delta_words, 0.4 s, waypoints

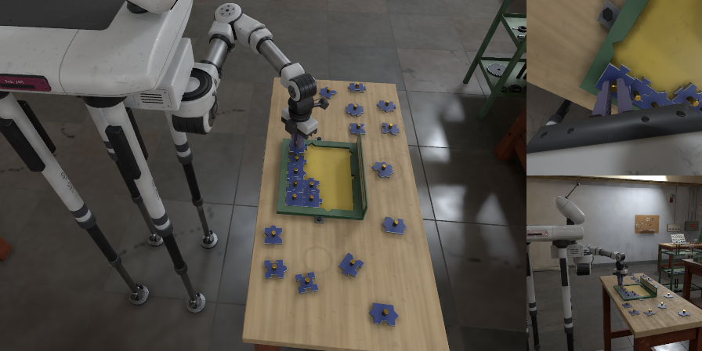R 107 875 830, 0 100 0, 66 0 -75, 11. Base. Camera 916, 0 78 62, 100 0 0

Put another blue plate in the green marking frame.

R right 1 down 2 tipaway 0 close 11 B500500500
